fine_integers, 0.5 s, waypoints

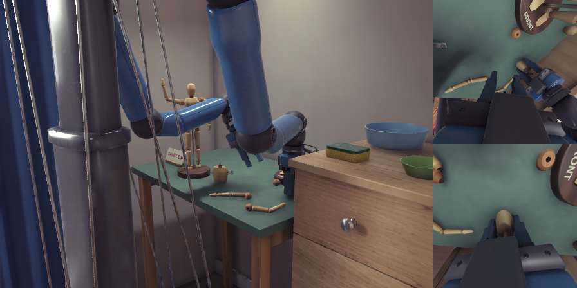R 533 -127 28, 0 1 -100, 100 6 0, 38. L 519 11 104, 1 -53 -85, 34 -80 50, 34. Base. Camera -583 -714 474, 76 61 -23, 63 -78 -2
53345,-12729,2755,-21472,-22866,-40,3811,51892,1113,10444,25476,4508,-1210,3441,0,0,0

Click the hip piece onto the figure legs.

54900,-10886,8216,-27228,-15422,-20,0,51874,1118,10458,25475,4508,-1206,3442,-8,-3,-3
